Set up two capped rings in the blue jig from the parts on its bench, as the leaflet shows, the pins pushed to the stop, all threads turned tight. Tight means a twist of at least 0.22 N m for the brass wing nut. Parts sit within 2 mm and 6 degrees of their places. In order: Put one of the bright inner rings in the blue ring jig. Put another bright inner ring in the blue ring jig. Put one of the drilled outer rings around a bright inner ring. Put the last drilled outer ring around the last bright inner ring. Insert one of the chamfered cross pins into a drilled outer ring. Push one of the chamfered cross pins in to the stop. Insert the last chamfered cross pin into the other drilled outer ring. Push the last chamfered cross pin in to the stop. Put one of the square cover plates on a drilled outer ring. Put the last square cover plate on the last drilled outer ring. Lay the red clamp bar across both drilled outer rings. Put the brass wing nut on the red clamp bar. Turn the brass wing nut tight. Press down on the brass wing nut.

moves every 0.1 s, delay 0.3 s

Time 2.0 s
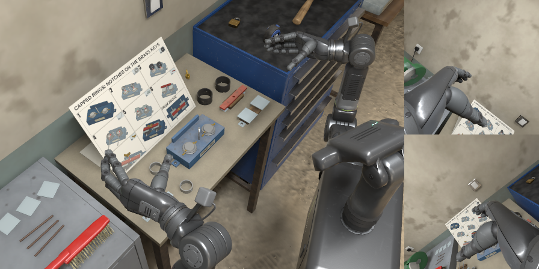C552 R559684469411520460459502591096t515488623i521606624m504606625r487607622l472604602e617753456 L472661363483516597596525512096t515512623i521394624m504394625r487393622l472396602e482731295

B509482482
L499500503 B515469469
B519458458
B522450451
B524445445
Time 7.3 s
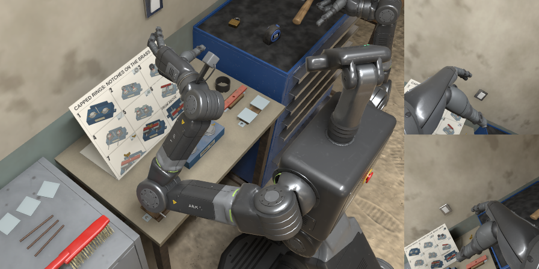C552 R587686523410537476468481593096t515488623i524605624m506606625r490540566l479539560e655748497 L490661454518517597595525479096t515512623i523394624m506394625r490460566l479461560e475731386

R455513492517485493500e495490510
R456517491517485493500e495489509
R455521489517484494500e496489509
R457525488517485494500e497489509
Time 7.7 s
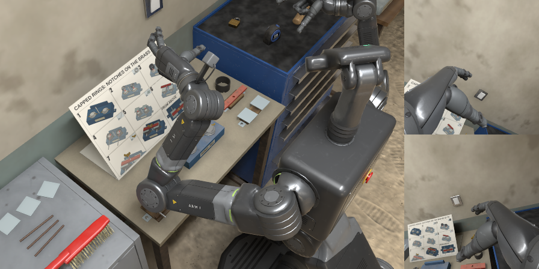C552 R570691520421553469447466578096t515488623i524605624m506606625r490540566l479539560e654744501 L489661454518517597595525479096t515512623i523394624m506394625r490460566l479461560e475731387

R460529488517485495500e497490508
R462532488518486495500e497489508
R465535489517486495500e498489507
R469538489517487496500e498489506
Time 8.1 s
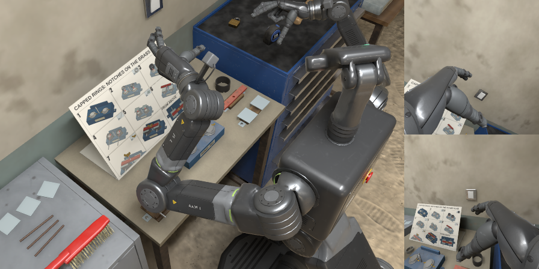C552 R553701516434567467429456555096t515488623i524605624m506606625r490540566l479539560e653739505 L489661454518517597595525479096t515512623i523394624m506394625r490460566l479461560e475731386

R473540490516488496500e500490505
R478541490515489496500e500490505
R482541492514490497500e501489504
R486541493513490497500e502490504
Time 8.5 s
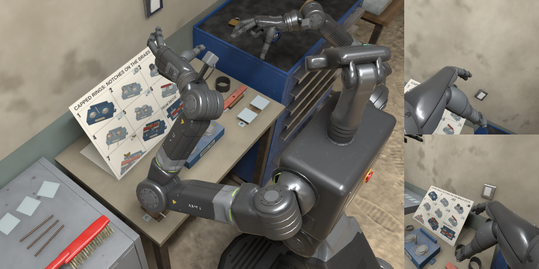C552 R541718513445579473417452529096t515488623i524605624m506606625r490540566l479539560e652734508 L489661454518517597595525479096t515512623i523394624m506394625r490460566l479461560e476731386

R490540494512491497500e502490503
R494538495512492497500e502491503
R497536495511494497500e503491502
R499534496509494497500e503492502
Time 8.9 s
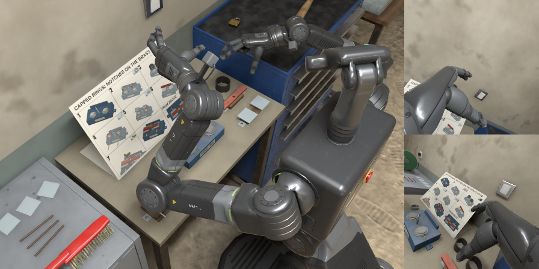C552 R535735511453586481412453508096t515488623i524605624m506606625r490540566l479539560e652730510 L489661454518517597595524479096t515512623i523394624m506394625r490460566l479461560e475731387

R500529497508495498500e502492501
R501525498507496498500e502494501
R502521498506497498500e502495501
R503517498505497499500e502497500
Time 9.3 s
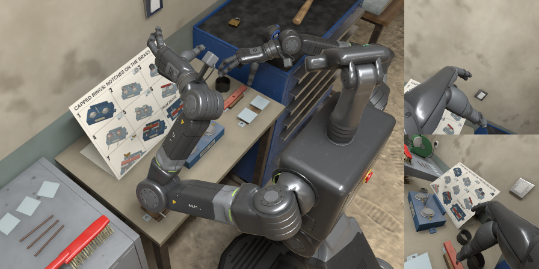C552 R534749510457590488410456494096t515488623i524605624m506606625r490540566l479539560e653727510 L489661454518517597595524478096t515512623i523394624m506394625r490460566l479461560e475731387

R502511499504498499500e502497500
R501507499e501498500
R500503499501499500500
R500500498
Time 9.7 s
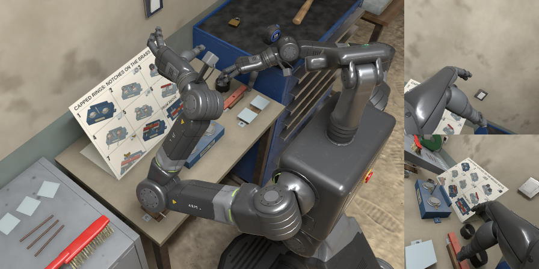C552 R536757510459591493410459488096t515488623i524605624m506606625r490540566l479539560e653725510 L489661454518517597595525479096t515512623i523394624m506394625r490460566l479461560e475731387

hold
hold
hold
hold
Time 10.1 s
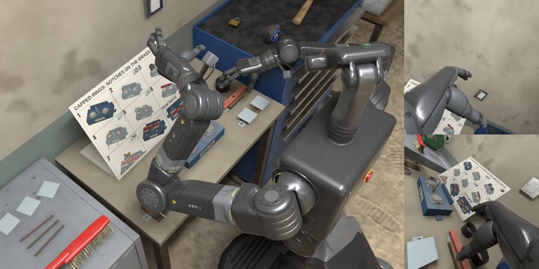C552 R536758510460591494410459486096t515488623i524605624m506606625r490540566l479539560e653725510 L489661454518517597595525479096t515512623i523394624m506394625r490460566l479461560e476731386

hold
R500498498
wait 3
L497507496498502503500t500496501i501507501m500504500
L494517492496504506500t500491501i501512501m500509500
L490528488494505509500t500489501i500514501m500512500r500499500
L489535485492507512500t500487500i500512500m500512500
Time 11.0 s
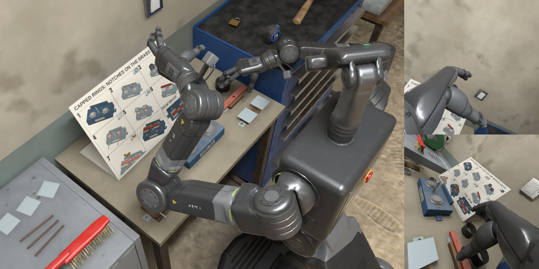C552 R536757510459591494410459487096t515488623i524605624m506606625r490540566l479539560e654725510 L489662454518518597594526477096t515511623i523396625m506395625r490460566l479461560e475732385

L488540484491508514500t500488500i500510500m500512500
L487541484490509515500t500494500i500504500m500511500
L487542485490509515500t500494500i500503500m500505500
L487542485490509515500m500501500
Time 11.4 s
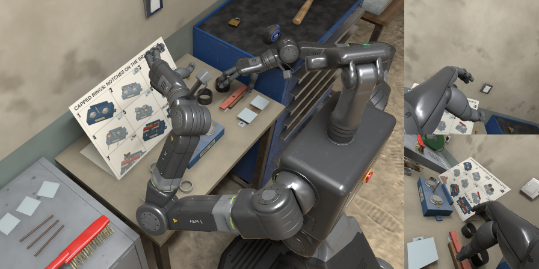C552 R536757509459591494410459486096t515488623i524605624m506606625r490540566l479539560e653725510 L485676448523531592586537466070t515496624i524413626m506410625r490460566l479461560e476743369

L488542485490508514500t500486499i499507499m500504499r500500498l500499498
L488543485490508515500t500498500i500501500m500501500r500500501l500499500
L488543485490509515500r500500501
L488543485490509515500l500500501
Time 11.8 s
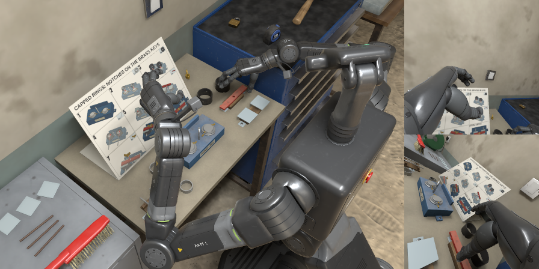C552 R536757509459591494410459487096t515488623i524605624m506606625r490540566l479539560e654725510 L480694442525549584572548450057t515489624i524417625m506416625r490460565l479461559e479750349

L488542485490509514500e512503467
L488542486490509514500
L488543486489509515500
L488543486489508516500
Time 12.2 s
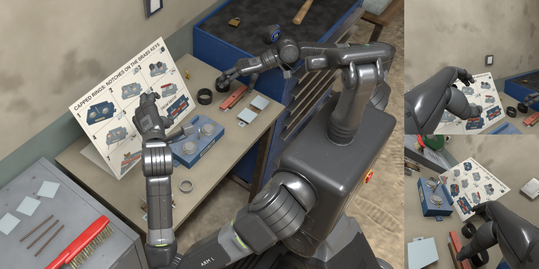C552 R536757509459591494410459487096t515488623i524605624m506606625r490540566l479539560e654725510 L475712436523565573554553435058t515489624i524417626m506416625r490460566l479460560e484753333

L488544485490508515500
L489543485490509515500
L489543486490509515500
L489543487490509515500
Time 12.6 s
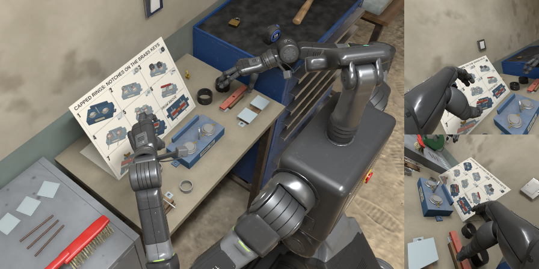C552 R536757509459591494410459486096t515488623i524605624m506606625r490540566l479539560e654725510 L470730430516578560535553422058t515489624i524417626m506416625r490460566l479460560e489752322

L489541487490508514500
L490537488491507513500
L493528491493505510500e505501495
L496519494495504507500e504502498
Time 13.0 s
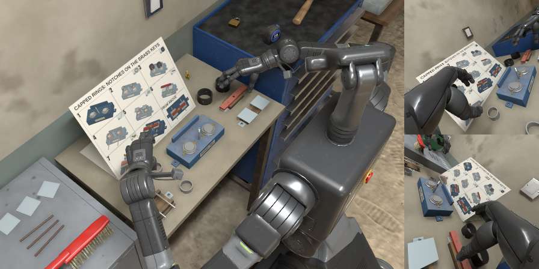C552 R536757509459591494410459486096t515488623i524605624m506606625r490540566l479539560e654725510 L465748424505588547514546412058t515489624i524417626m506416625r490460566l479460560e492751316

L498509497
hold
hold
hold
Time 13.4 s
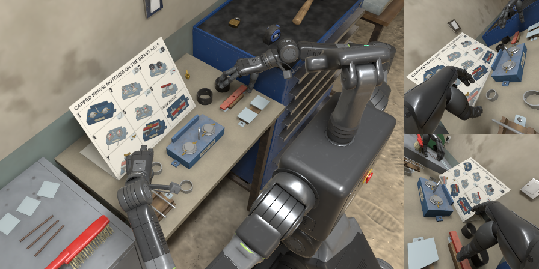C552 R536757509459591494410459486096t515488623i524605624m506606625r490540566l479539560e654725510 L463757421498591541504541409058t515489624i524417626m506416625r490460566l479460560e493751315

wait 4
L510503499496500501500
L522507499492501501500
R500499500 L537512500487502501500
L546514500484502501500
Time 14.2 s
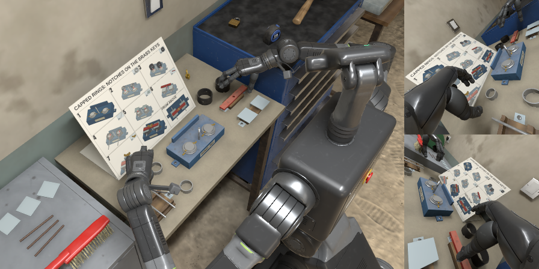C552 R536757509460591494410459486096t515488623i524605624m506606625r490540566l479539560e654725510 L464758421498592539504539408058t515489624i524417626m506416625r490460566l479460560e493751314

L550516500483502502500
L546515500484502502500
L536512500487502501500
L525507500491501501500
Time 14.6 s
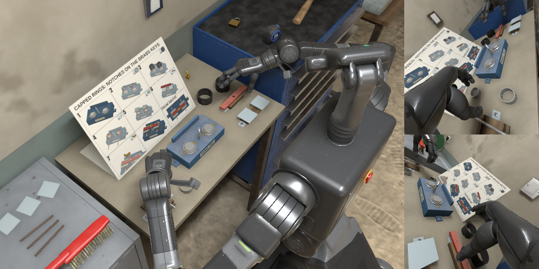C552 R536757509460591494410459486096t515488623i524605624m506606625r490540566l479539560e654725510 L481764420496598520501520402058t515489624i524417626m506416625r490460566l479460560e491750316

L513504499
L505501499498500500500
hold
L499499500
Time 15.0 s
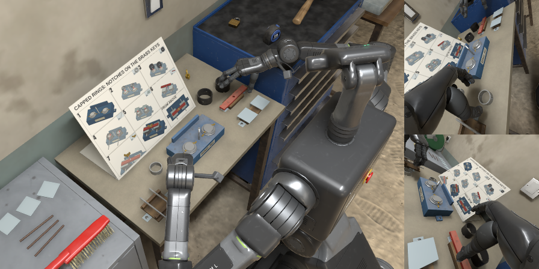C552 R536757509459591494410459486096t515488623i524605624m506606625r490540566l479539560e653725510 L492767419495600507499507400058t515489624i524417626m506416625r490460566l479460560e490752321

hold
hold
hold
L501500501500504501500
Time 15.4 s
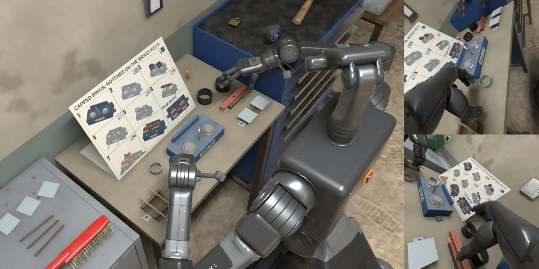C552 R536757509459591494410459486096t515488623i524605624m506606625r490540566l479539560e654725510 L492768419495600506499506400058t515489624i524417626m506416625r490460566l479460560e490752321

L503500503501509502500
L504500504501513503500
L505500505501516503500
L506500506501519504500
L506500506502520504500
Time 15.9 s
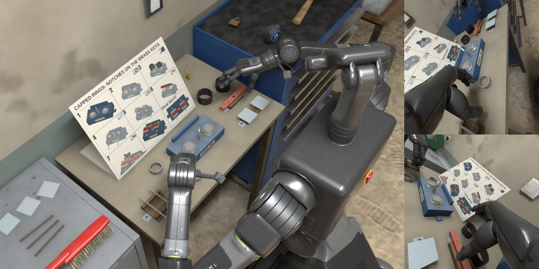C552 R536757509459591494410459486096t515488623i524605624m506606625r490540566l479539560e654725510 L493768420493600507489506401058t515489624i524417626m506416625r490460566l479460560e489752322

L506500506502520504500e496502509
L506500506502519504500
L506500507501519504500
L506500506501520505500
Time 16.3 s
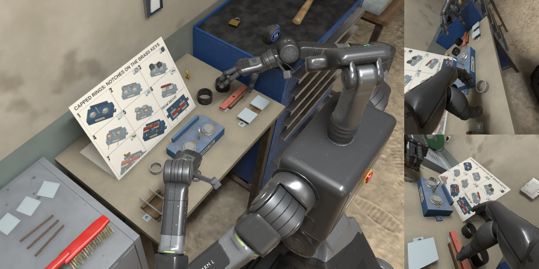C552 R536757509459591494410459486096t515488623i524605624m506606625r490540566l479539560e653725510 L496768423490599511462507408058t515489624i524417626m506416625r490460566l479460560e487751325

L506500506501520505500
L506500506502520504500
L506500506502519504500
L506500505501517503500
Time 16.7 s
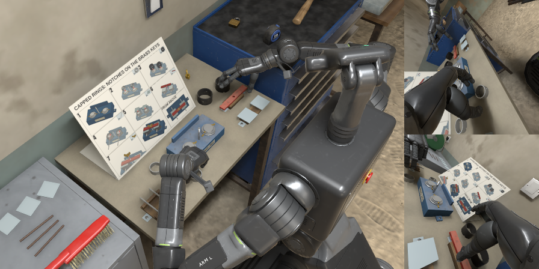C552 R536757509459591494410459486096t515488623i524605624m506606625r490540566l479539560e653725510 L498768426487598516438505422058t515489624i524417626m506416625r490460566l479460560e484752330

L504500504501512503500
L503500502501509502500
hold
L500499500500502500500
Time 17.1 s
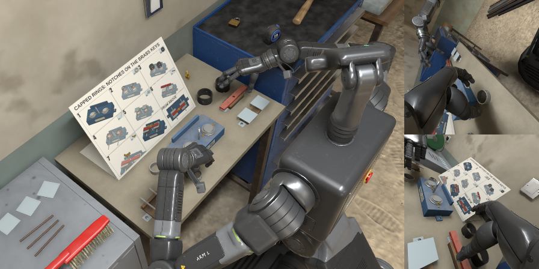C552 R536757509459591494410459486096t515488623i524605624m506606625r490540566l479539560e654725510 L501768428487597521421503439058t515489624i524417626m506416625r490460566l479460560e483752335

hold
hold
hold
L498503501497500498500
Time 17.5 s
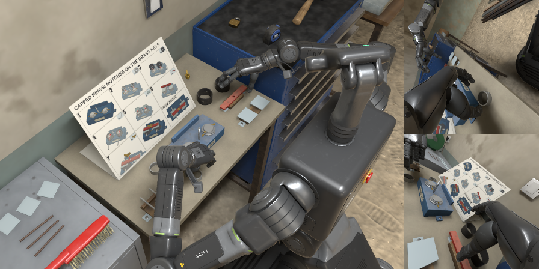C552 R536757509459591494410459486096t515488623i524605624m506606625r490540566l479539560e654725510 L501768429487597522418502442058t515489624i524417626m506416625r490460566l479460560e482752336

L497507503493501496500
L496509505491501495500
L495510506490501494500
L496511506489501494500
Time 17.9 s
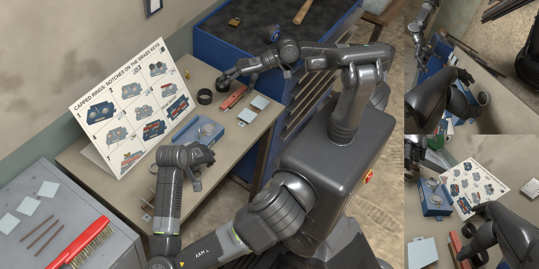C552 R536757509459591494410459486096t515488623i524605624m506606625r490540566l479539560e654725510 L501770429490598518418502442058t515489624i524417626m506416625r490460566l479460560e482752339

L496512505490501494500
L497513503493501496500
L498514501496501498500
L499515500
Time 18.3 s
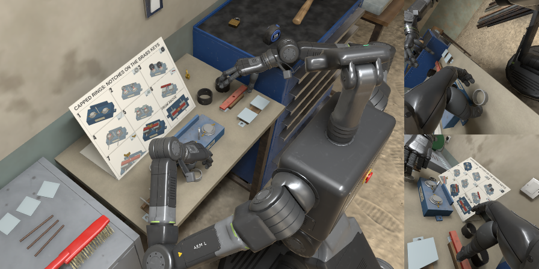C552 R536757509460591494410459487096t515488623i524605624m506606625r490540566l479539560e654725510 L499775431498600503417500444058t515489624i524417626m506416625r490460566l479460560e481752347

L500514499
L500508499
hold
hold
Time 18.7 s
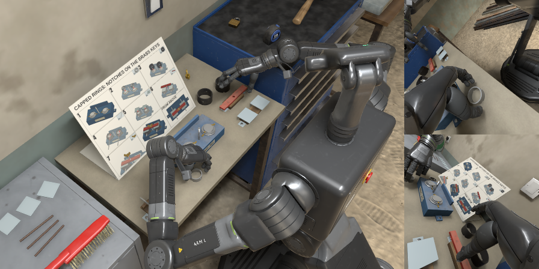C552 R536757509459591494410459486096t515488623i524605624m506606625r490540566l479539560e653725510 L499781431500600500417500444058t515489624i524417626m506416625r490460566l479460560e482754348

Lt500497500i500503500m500503500
Lt500491500i500508500m500508500
Lt500488500i500512500m500512500
Lt500489500i500512500m500512500
Lt500498500i500502500m500501500r500500499
Lt500493499i499502499m500502499r500500498l500500498
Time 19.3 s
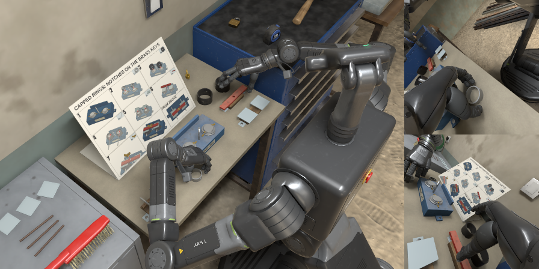C552 R536757509459591494410459487096t515488623i524605624m506606625r490540566l479539560e654725510 L499781431500600500417500444048t515484624i524422626m506421625r490460566l479460560e482754347

Lt501487497i499503499m500504498r500500497
Lt501487497i499505499m500506498r500500497l501500497
Lt501486497i500508499m500508498r500500497
Lr500500497l501499498
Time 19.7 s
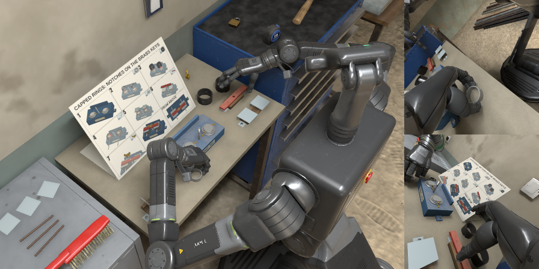C552 R536757509459591494410459487096t515488623i524605624m506606625r490540566l479539560e654725510 L499781431499600500417499444037t515479624i523427625m506426625r490460564l478460558e482754347

Lr500500497l501500498
Lm500508498r500500497l500500498
hold
Lr500499497l500500498
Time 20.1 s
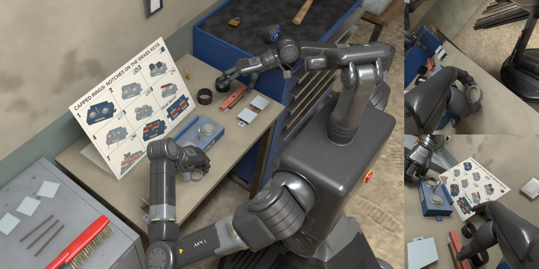C552 R536757509459591494410459487096t515488623i524605624m506606625r490540566l479539560e654725510 L499781431500600500417500444036t515478624i524428626m506426625r490460561l479460555e482754347

L500495500
L500485500l500499498
L503475505
L508470514500500499500r499499499
L513467523500501499500
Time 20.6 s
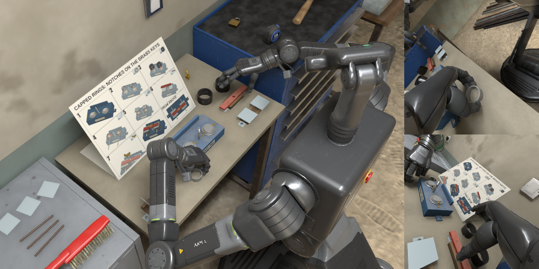C552 R536757509460591494410459487096t515488623i524605624m506606625r490540566l479539560e654725510 L499780431499600500417499444036t515478624i524428626m506427625r490459558l479460553e481753348

L516464530r500499499l500499499
L518463532500502500500
L519462533
L518464533500502500500
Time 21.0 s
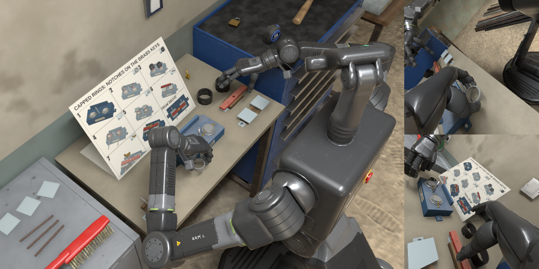C552 R536757509460591494410459487096t515488623i524605624m506606625r490540566l479539560e654725510 L503768438500600500417500445036t515478624i524428626m506427625r490458557l478459552e479750360

L518466536
L515477540500501500500
L511491545501501500500e508482541
L504507545e507484532
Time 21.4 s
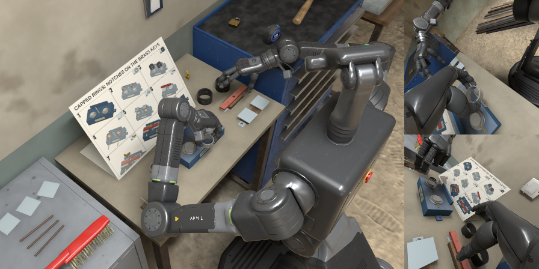C552 R536757510460591494410459487096t515488623i524605624m506606625r490540566l479539560e653725510 L510754452500600499415500447036t515478624i524428626m506427625r490458556l478458551e479743380

L497519540e508490524
L492527526
L488529508
L489526497501501500500
